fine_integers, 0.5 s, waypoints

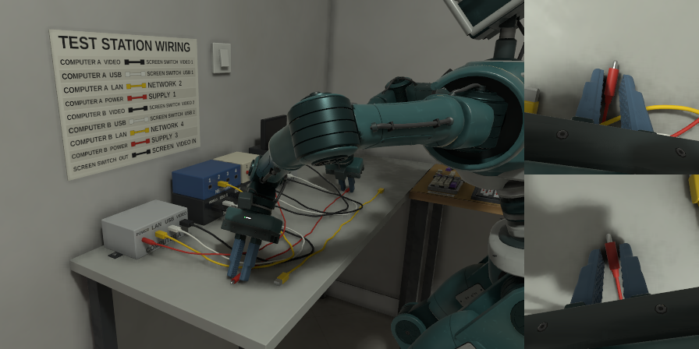R 424 -223 15, 1 -50 -87, -100 -3 0, 19. L 398 423 15, -2 50 -86, 100 2 -1, 19. Base. Camera -21 1003 420, 52 -81 -27, -84 -54 1
42402,-22314,1541,19646,-18959,5194,1860,39847,42347,1549,-19012,-19368,-5050,1855,0,0,0

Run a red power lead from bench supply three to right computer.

42404,-22330,1470,19554,-19036,5170,0,39865,42376,1427,-19020,-19366,-5042,0,15,5,4
